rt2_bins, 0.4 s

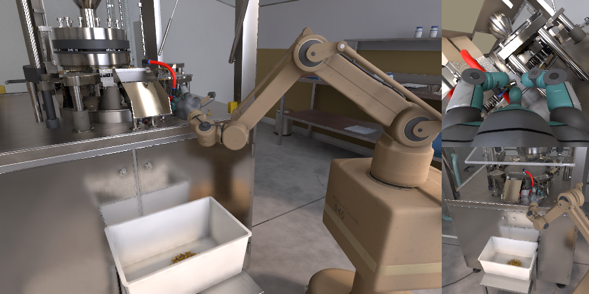R 725 -322 1055, 44 -77 46, 9 -47 -88, 24, tips 0 -22 110, 19 11 110, -19 11 109. Camera 652 754 1236, -7 -94 -34, -100 8 0

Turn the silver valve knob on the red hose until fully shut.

0 128 128 128 128 128 128 232 128 132 128 123 125 130 133 125 129
